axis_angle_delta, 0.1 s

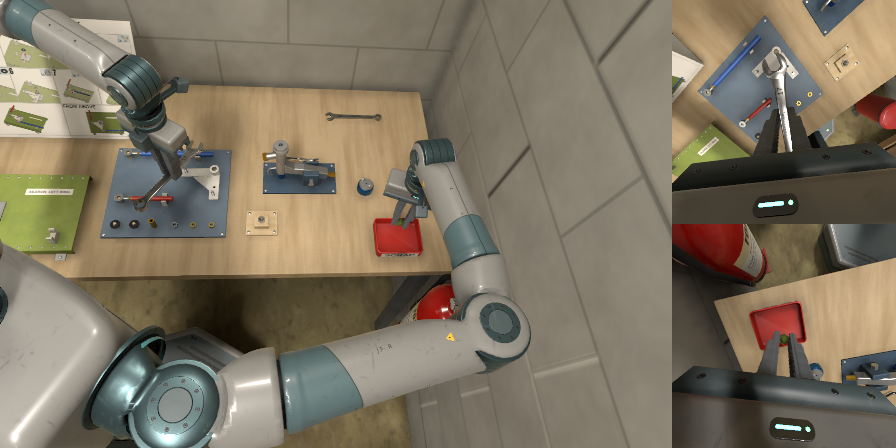R 644 -374 100, 0 0 -100, -17 99 0, 16. L 448 126 182, 0 0 -100, -3 -100 0, 17. Base. Camera 104 -372 993, 45 13 -88, 46 -88 10

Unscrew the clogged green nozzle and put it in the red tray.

right position: 0.0 -1.3 -1.2; rotation: -0.41 0.19 -0.89 1.0; gripper: 0.0
left position: 0.0 0.0 0.0; rotation: -0.99 0.12 -0.04 0.1; gripper: 0.0
base: 0.0 0.0 0.0
